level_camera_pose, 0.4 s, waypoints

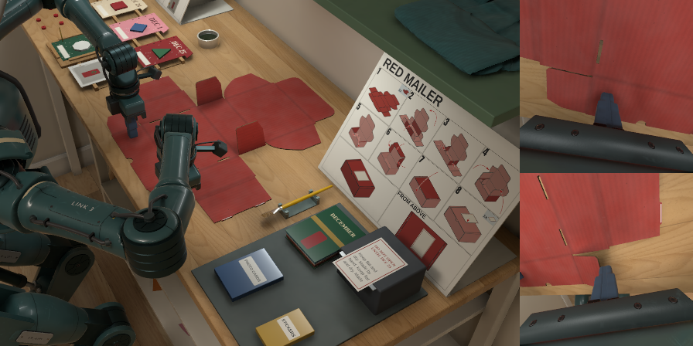R -171 928 928, -11 97 19, 49 22 -84, 0. L -306 950 1159, -1 100 1, 51 1 -86, 0. Base. Camera 965, 0 68 73, 100 0 0
R457732482489597519549522416000 L423738540499600501551501414000 B500500500

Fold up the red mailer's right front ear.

R453728489476587542545549425000 L424739539500600500551500414000
